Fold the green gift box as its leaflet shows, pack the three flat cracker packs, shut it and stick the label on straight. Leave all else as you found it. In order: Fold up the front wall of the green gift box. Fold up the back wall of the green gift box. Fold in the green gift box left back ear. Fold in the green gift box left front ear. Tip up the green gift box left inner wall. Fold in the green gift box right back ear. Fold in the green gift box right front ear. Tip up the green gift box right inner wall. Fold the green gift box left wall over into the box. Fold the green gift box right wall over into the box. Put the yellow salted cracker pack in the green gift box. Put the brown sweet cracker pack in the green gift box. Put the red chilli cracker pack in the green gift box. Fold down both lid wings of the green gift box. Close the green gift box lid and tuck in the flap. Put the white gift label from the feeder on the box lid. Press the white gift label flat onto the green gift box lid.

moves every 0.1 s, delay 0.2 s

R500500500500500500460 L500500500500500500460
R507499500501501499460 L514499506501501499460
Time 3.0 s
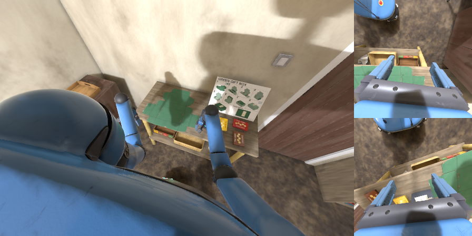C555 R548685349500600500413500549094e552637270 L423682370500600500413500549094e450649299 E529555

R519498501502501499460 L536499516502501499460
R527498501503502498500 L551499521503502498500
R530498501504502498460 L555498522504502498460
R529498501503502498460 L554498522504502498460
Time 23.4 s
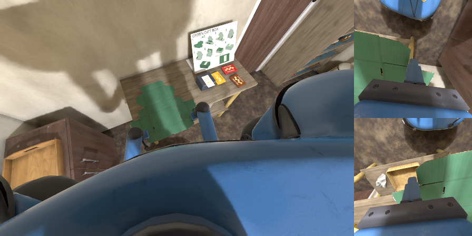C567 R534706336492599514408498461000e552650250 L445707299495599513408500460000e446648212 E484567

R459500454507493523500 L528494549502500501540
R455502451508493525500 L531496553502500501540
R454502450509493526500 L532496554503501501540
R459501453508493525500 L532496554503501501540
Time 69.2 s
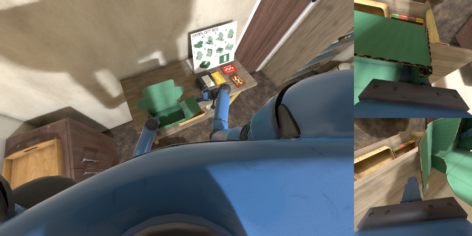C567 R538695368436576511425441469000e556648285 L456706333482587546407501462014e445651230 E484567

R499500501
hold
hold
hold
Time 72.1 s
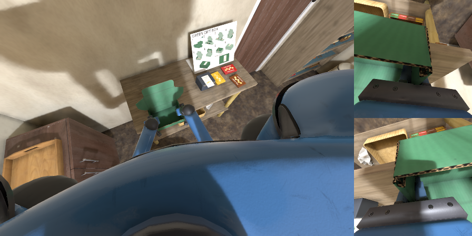C567 R507705354481586547408500462013e553651256 L455706333481587545408500462013e445651229 E484567

R502502500
hold
hold
R501506500499500500507 L499505502501500501507
R501509500 L499506502
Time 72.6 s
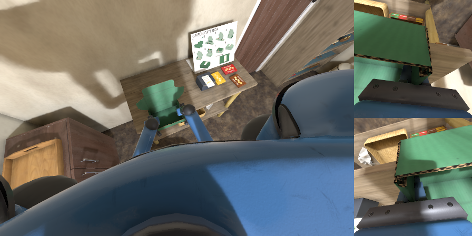C567 R508705355481586547407500462013e554651255 L456706333481587545408500462013e445651230 E484567

R501513500 L499507502
R501516500 L500510502
R501517501500500500507 L500513502
R501517501 L500515502501500500507
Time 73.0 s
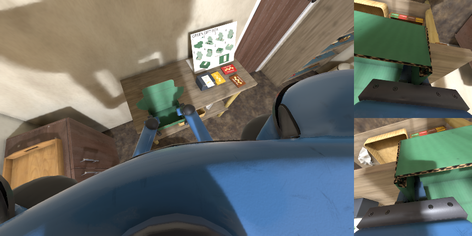C567 R508705355481586547407500462014e553651257 L456706334481587545408500462013e445651231 E484567

R501516501 L499515502
hold
R501510501 L499510502
R501506501 L499506502
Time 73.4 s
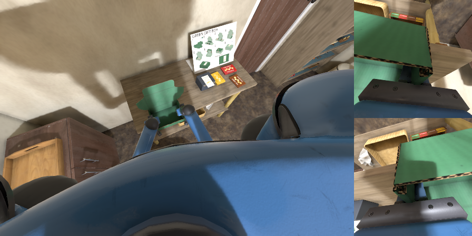C567 R508707356481587546407500462014e553651258 L456707335481587546408500462014e445651232 E484567

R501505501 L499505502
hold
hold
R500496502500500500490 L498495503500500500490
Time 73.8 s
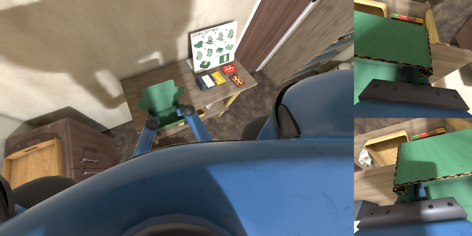C567 R508706354481587546407500462014e554651256 L456706333481587545408500462014e445651230 E484567

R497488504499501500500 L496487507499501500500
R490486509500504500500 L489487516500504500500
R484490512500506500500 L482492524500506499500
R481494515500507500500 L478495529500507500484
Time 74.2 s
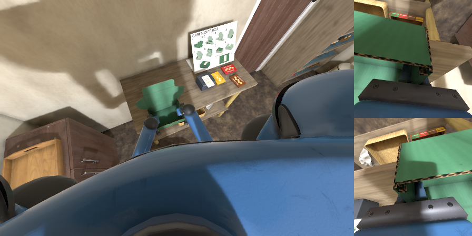C567 R507704355482587546407500463014e553651256 L455704334481587546407500463014e445651230 E484567

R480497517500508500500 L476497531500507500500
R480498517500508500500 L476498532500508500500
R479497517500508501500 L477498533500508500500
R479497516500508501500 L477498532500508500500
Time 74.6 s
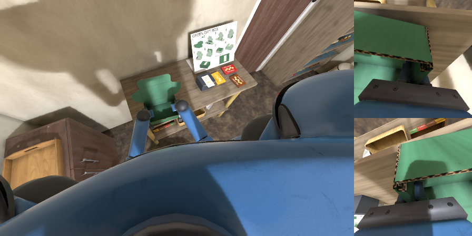C567 R500701361488587548403501474013e549651265 L446701346487587547404501473014e447651239 E484567

R480497515500507501500 L478497530500507501500
R488498509 L487498518
R496499502500501500500
L500500500501499500500
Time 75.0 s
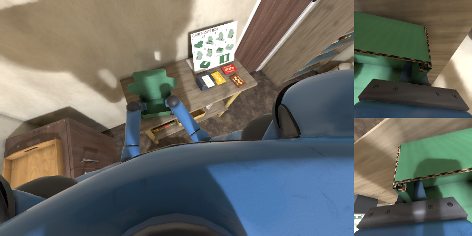C567 R491700369493587549401500486013e541650275 L435700360493587548401501485013e445649252 E484567

L501499499
hold
hold
B501495503
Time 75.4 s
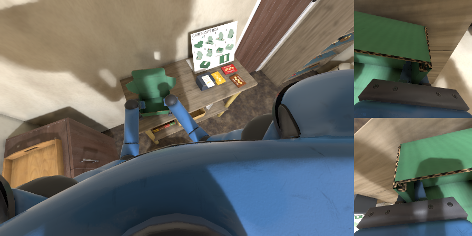C567 R490700369494587549401500487013e540649276 L434700361494587549401500486013e445649253 E484567

R500500500 B502485508
B503474514
R504500501500500501500 B504464518
B505456522
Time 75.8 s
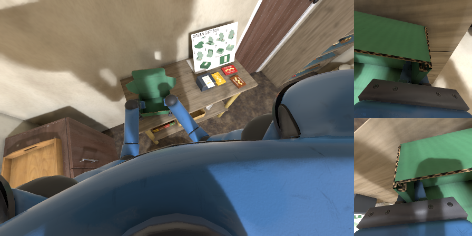C567 R491700370494587549401501487013e542649276 L435700362494587549401501486013e447649254 E484567

B507449527
B508444530
R499500500 B508440532
B508439532
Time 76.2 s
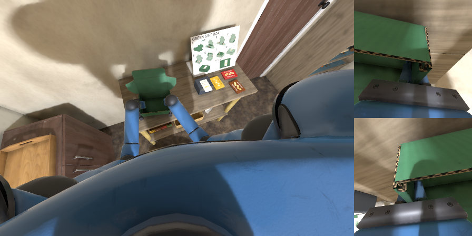C567 R490700370494587549401500487013e540649276 L434700362494587549401501486013e444649253 E484567

B509439532
B509441531
B508445530
B506450527
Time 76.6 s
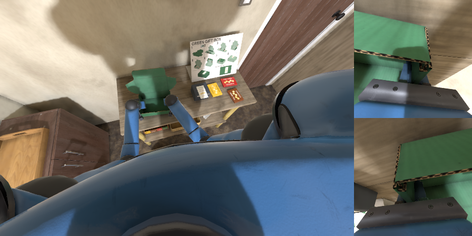C567 R490700369494587549401500487013e541649276 L434700361494587549401501486013e445649253 E484567

B505457522
B504466518
B503476513
B502486507
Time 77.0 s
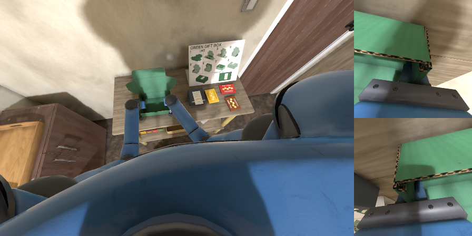C567 R490700369493587549401500487013e540649275 L434700361494587549401500486013e444649252 E484567

hold
hold
hold
hold
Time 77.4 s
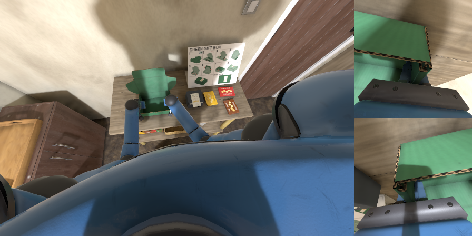C567 R490700369493587549401500487013e540649275 L434700361493587549401500486013e444649253 E484567

hold
hold
hold
hold
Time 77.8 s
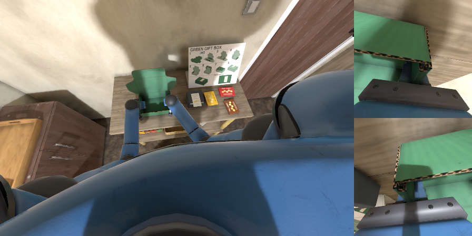C567 R490700369494587549401500487013e541649276 L435700361494587549401501486013e445649253 E484567

hold
R500508499 L500508499500500500500
R500516500 L500516500
R501516500 L501516500
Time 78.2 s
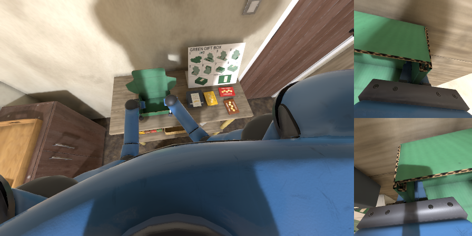C567 R490700369494587549401500487013e541649276 L435700361494587549401501486013e445649253 E484567

R500511500500500500519 L500511500500500500519
R500505500 L500506499
R500504500
hold
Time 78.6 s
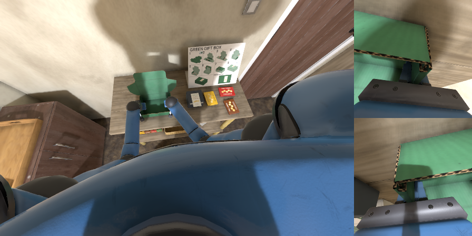C567 R490706370494587548401500487013e540649276 L434705362494587549401501486013e444649254 E484567

hold
hold
hold
hold
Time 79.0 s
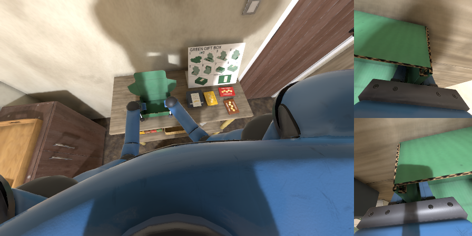C567 R490706370493587548401500487032e540649276 L435706362494587548401501486032e445649254 E484567

R502482488 L501481488
R504460476501500500540 L502460477501500500508
R505449474501500500540 L502450476501503500500
R506447477500500500540 L499451481501508500500
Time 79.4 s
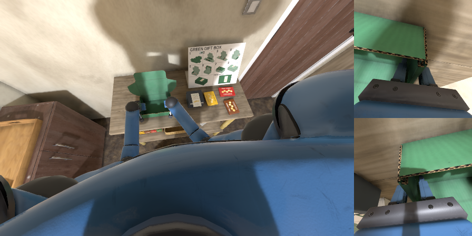C567 R491701365493587548401500487032e542650273 L435700357494587548401501486032e445649250 E484567

R507444487500500499540 L493455495501517500500
R509445496499500499539 L486459508501527499500
R515451504498500499500 L481462518501533499500
R524461510497500499500 L479465521501536499500
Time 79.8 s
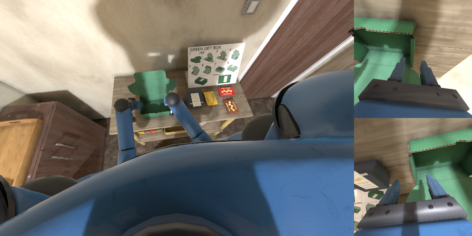C567 R493676359493587549401500487076e544651270 L433680354504586550400501505040e444650247 E484567

R538476514495499499500 L480469520502538498500
R549491516494499499500 L480472518502538498500
R556500518494499499500 L479477517502537499500
R559504519494499498500 L479483517502537499500
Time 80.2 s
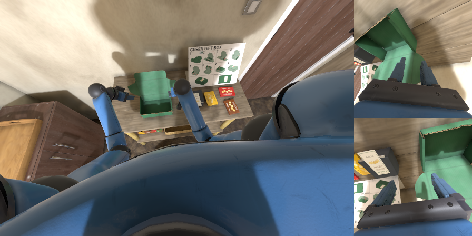C567 R507663362494590544401500485094e543650275 L425665361533585542418503558040e435645264 E484567

R558506520494500498500 L479487517502536499500
R556506520494500499500 L479488516502534499500
R556506519494499499500 L486492509501521500500
R558506519494499498500 L496497502500507500500
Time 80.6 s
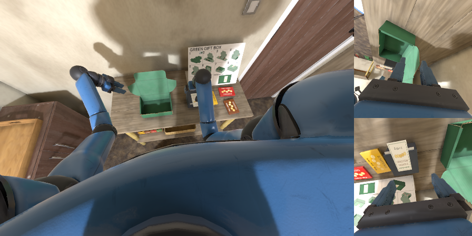C567 R532665371494594535401500484094e546649281 L415658369552583520462502592040e421630285 E484567

R557508518494499498500
R552513516494499498500 L501499499
R541525513496500498500
R529539510497500499500
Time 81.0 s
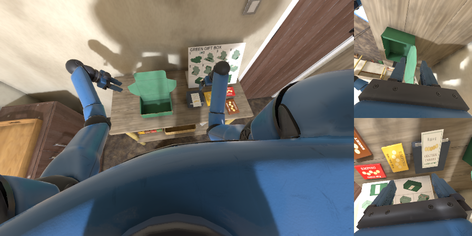C567 R557668379495597525402500482094e552646291 L413657370555582513474502597040e416622292 E484567

R519551507498500499500
R511555504
R505537501500500499500
R501513500
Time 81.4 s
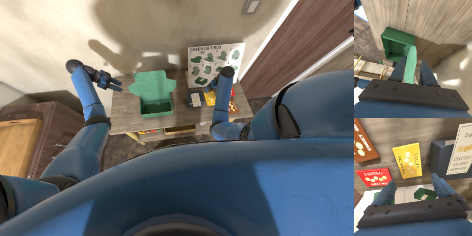C567 R569687383496598521402499482094e556645294 L413657370555583514474501597040e416622292 E484567

hold
hold
hold
hold
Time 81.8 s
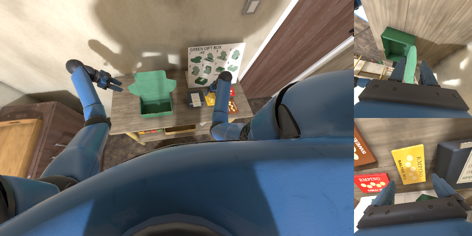C567 R570693383496598521402500482094e556645293 L413657371555583514474501596040e416622292 E484567

R500499499
hold
hold
L500500499
hold
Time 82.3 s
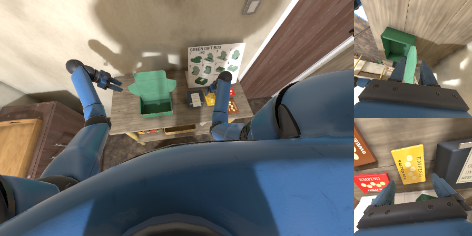C567 R570693383496598521402500482094e556645293 L413657370555583514474502596040e416622292 E484567

R500501499
R500513499
R501527500
R501528500
R500521500
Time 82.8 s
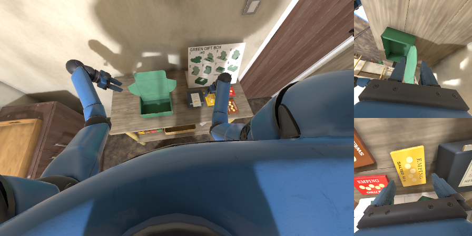C567 R570697383496598521402500482094e556646293 L413657370555583514474501596040e416622292 E484567

R500516500
R500514499
R500508499
hold
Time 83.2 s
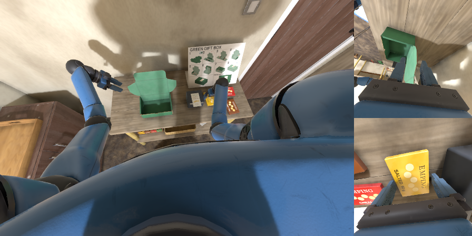C567 R570707383496598521402500482094e556646292 L413657370555583514474501596040e416622292 E484567

R500500500
R500500500500500500484
hold
hold
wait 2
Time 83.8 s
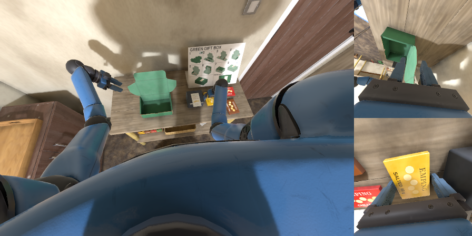C567 R570708383496598521402500482093e556646292 L413657370555583514474501596040e416622292 E484567

hold
R500491500
R500473500500500500493
R500468500500500500504
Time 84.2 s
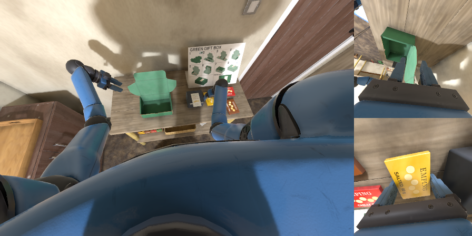C567 R570708383496598521402500482084e556646292 L413657370555583514474501596040e416622292 E484567

R500482500 L500499499
R500495500
hold
hold
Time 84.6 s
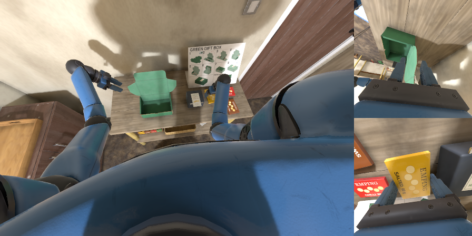C567 R570698383496598521402500482083e556646292 L413657370555583514474501596040e416622292 E484567

hold
R500499500
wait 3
R492479516501494498500
R482459531502487496500
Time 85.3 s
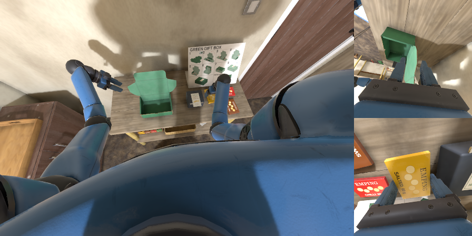C567 R570698383496598521402500482083e556646293 L413657370555583514474501596040e416622292 E484567

R471453533504485496500
R462457529506485498500
R456460525506485498500
R453461521506485498500
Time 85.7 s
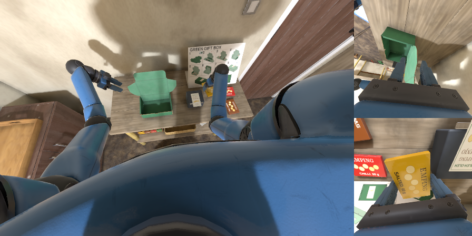C567 R563685393497597523406505467083e555642301 L413657370555583514474501596040e416622292 E484567

R451462516507485499500
R449463512507485499500
R448462510507485499500
R448462507507485499500
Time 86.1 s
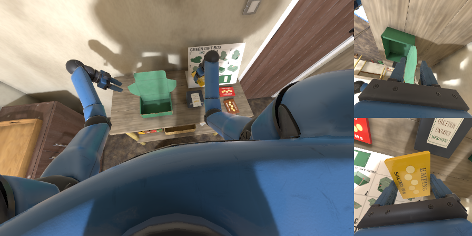C567 R542667403494595532416512447083e549638309 L413657370555583514474502596040e416622292 E484567

R448463503507485499500
R447463499508485500500
R446464495507485500500
R446465491507485500500
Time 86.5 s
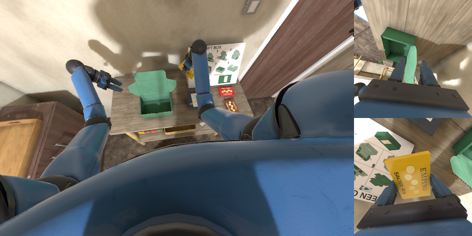C567 R519651406488591540431521431083e540635313 L413657370555583514474502596040e416622292 E484567

R446467487507485500500
R446470482507485500500
R447476476506485500500
R448485469505484500500
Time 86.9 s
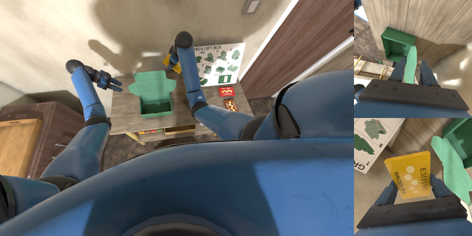C567 R494635403478586546449530420083e530631315 L413657370555583514474502596040e416622292 E484567

R451498462504484499500
R456511457502484498500
R464522454499485496500
R471531454497486495500
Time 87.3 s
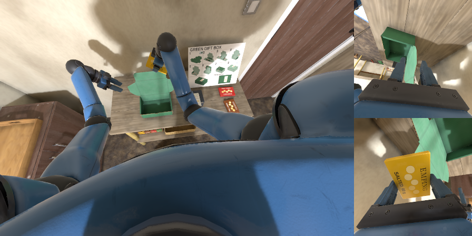C567 R471629389468583546469537412083e522632310 L413657370555583514474502596040e416622292 E484567

R482543461494488494500
R493553471490490492500
R502559482488492492500
R508562489486494492500
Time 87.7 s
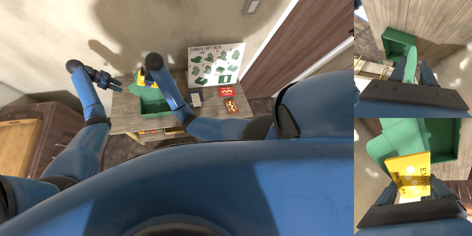C567 R458643370466587535492535407083e520638299 L413657370555583514474501597040e416622292 E484567

R511563491485494492500
R511561490485494493500
R506556489488494495500
R500551491492495497500
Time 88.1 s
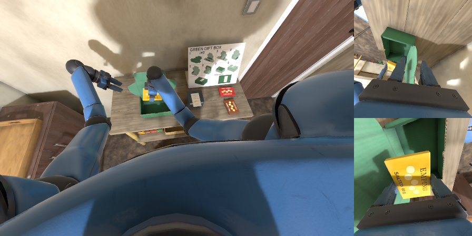C567 R460671364475596512506514401083e522639297 L413657370555583514474501596040e416622292 E484567

R499548494496497499500
R500545498
R500536500
R500525501501501500510
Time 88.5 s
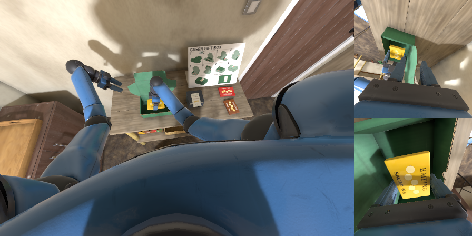C567 R461695360480598497513500401083e522639298 L413657370555583514474501596040e416622292 E484567

R500512500
hold
hold
hold
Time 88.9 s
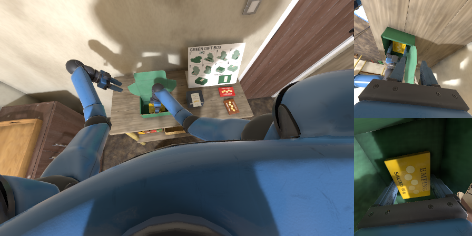C567 R461707360480598497513500401087e522638299 L413657370555583514474502596040e416622292 E484567

hold
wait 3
R501499501
hold
R500500500
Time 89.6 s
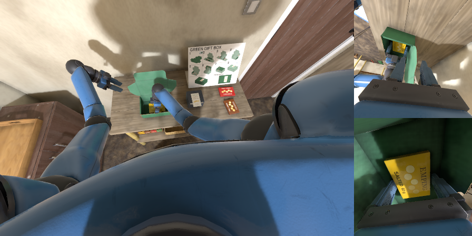C567 R461707360480598498513500401093e522638299 L413657370555583514474501596040e416622292 E484567

hold
R500495500
R500474500
R502454499
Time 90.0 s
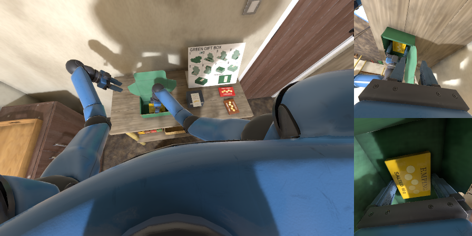C567 R462707360480598498513500401093e522638299 L413657370555583514474501596040e416622292 E484567

R510451498500502501500
R521460497500506501500
R540476496500511501500
R556489495501516502500
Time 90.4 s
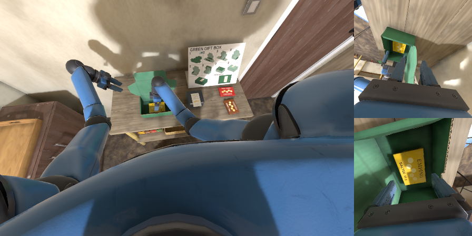C567 R465689360479598499510501401093e524640297 L413657370555582514474502597040e416622292 E484567

R563496493501518502500
R565497492501518502500
R565497492501518502500
R564497493501518502500
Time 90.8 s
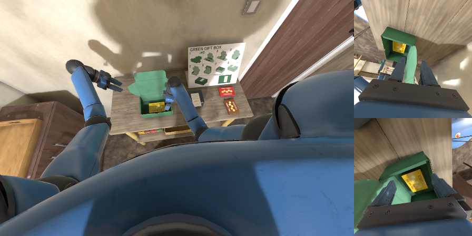C567 R489684357476597506486503401093e536646287 L413657370555583514474502597040e416622292 E484567

R564497494502519502500
R565498494502519502500
R565500496501518502500
R565501499501518501500
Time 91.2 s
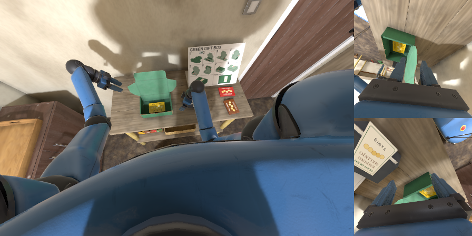C567 R517682354475596515459504409093e548650273 L413657370555583514474501596040e416622292 E484567

R565503502501519501500
R565505504502519502500
R565508507502519502500
R565509509501519501500
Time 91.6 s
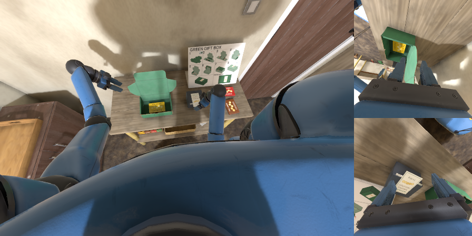C567 R546683354477594524435503424093e550651265 L413657370555583514474501596040e416622292 E484567

R565509511502519501500
R565510511502519502500
R566510511502519502500
R566509510501519501500
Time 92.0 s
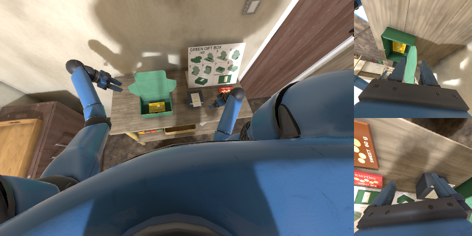C567 R574687358482593532416502445093e552651267 L413657370555583514474501596040e416622292 E484567

R566509510501520501500
R562509509502518501500
R538505505501511501500
R513501502
